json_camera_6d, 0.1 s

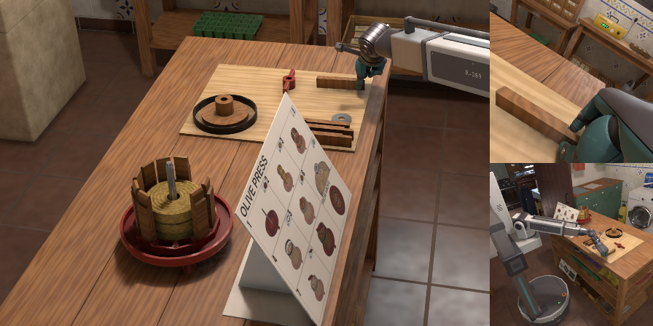R 316 -219 2178, -12 78 61, 25 -57 78, 0, tips 15 37 122, 17 57 121, 6 33 79, -8 29 72, -17 31 62. Base. Camera 1137, -5 -81 -58
{"arm": {"position": [0.316, -0.219, 2.178], "rotation": [-0.960, -0.248, 0.128, 0.252, -0.575, 0.778], "gripper": 0.000, "thumb": [0.015, 0.037, 0.122], "index": [0.017, 0.057, 0.121], "middle": [0.006, 0.033, 0.079], "ring": [-0.008, 0.029, 0.072], "little": [-0.017, 0.031, 0.062]}, "base": [0.000, 0.000, 0.000]}

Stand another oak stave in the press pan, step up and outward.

{"arm": {"position": [0.307, -0.234, 2.169], "rotation": [-0.963, -0.228, 0.144, 0.252, -0.573, 0.779], "gripper": 0.000, "thumb": [0.015, 0.044, 0.119], "index": [0.017, 0.051, 0.120], "middle": [0.006, 0.032, 0.076], "ring": [-0.008, 0.029, 0.069], "little": [-0.016, 0.031, 0.061]}, "base": [0.000, 0.000, 0.000]}
